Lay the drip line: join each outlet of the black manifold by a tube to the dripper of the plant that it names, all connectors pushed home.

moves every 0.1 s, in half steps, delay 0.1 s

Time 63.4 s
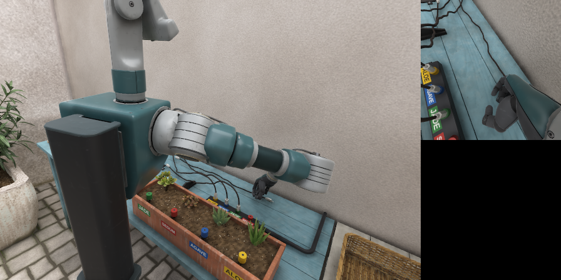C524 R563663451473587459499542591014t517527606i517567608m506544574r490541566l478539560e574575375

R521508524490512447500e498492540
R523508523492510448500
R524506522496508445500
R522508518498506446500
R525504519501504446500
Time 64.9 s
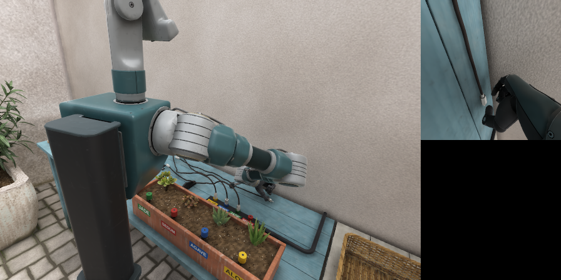C524 R585670462563571468544500590014t517527606i517567608m506544574r490540566l478539560e567585391

R499498498
hold
R498510501e496500508
R498520501
R498522501
R497520500
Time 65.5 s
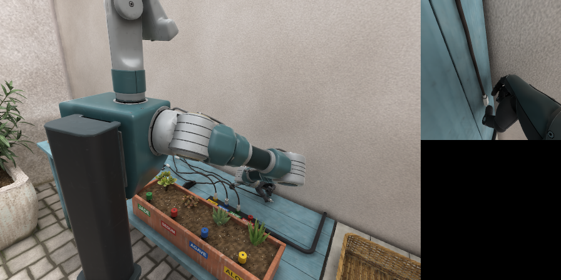C524 R585672462563571468544500590014t517527606i517567608m506544574r490540566l478539560e566586393

R499514498
R498510497
hold
hold
R497502500t501503500i501497500
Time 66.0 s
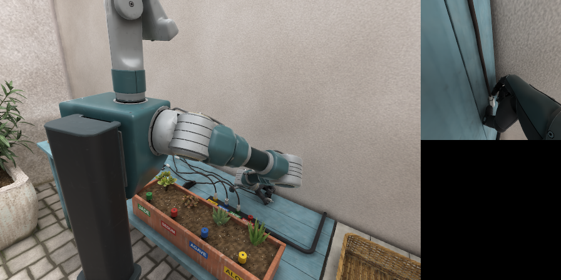C524 R585675462563571468544500590014t517527606i517567608m506544574r490540566l478539560e565587393

Rt501505500i501495500
Ri501495500
Ri500495500
Ri500495500
R498504497t500501500i500495500
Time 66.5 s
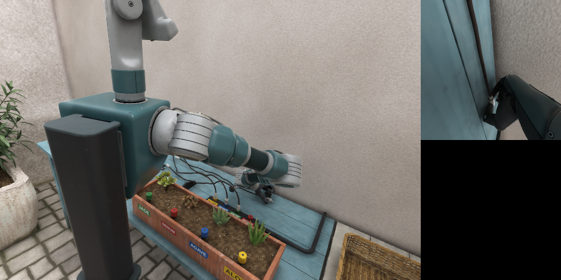C524 R585675463563571469544500590006t517532606i518562608m507544574r490540566l478539560e565588393

Rt500502500i501494500
hold
Rt501506497i501492496m500500499r500500499l500500499
Rt502515491i503485490m500500497r500500497l501500497
Rt503521486i505480485
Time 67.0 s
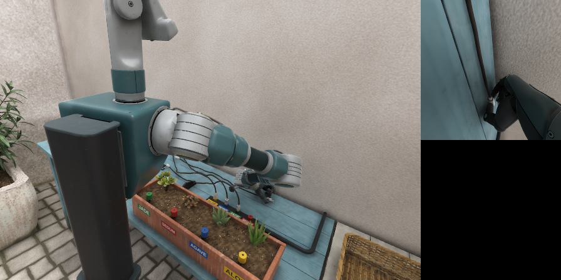C524 R586675463564571469545500590003t517534605i521559607m507544572r490540564l479539558e565588393

Rt503520488i503481488m500500497r500500497l501501497
Rt503520489i502481489m500500497r500500497l501500498
Rt503519490m500500497l500500498
Ri504480488m500500497r500500497l500500498
hold
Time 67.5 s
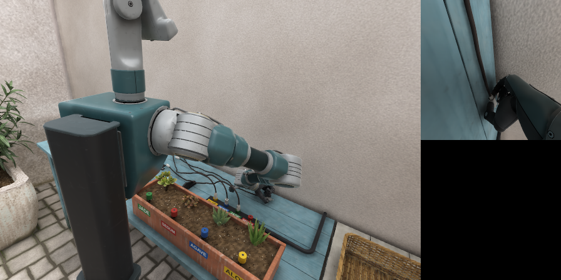C524 R585675463563571469544500590001t518536605i518559607m507544567r490540559l479540554e565588393

Rt503519488m500500497r500501497l500501498
R499500496
R497482492502500503500m500500497r500501498l500501498
R493460485507500509500
R492446471516498523500t501517489i504482488m500501498r499501499
R487448454521496534500t500513492i503486491m500501498r499501498l500501499
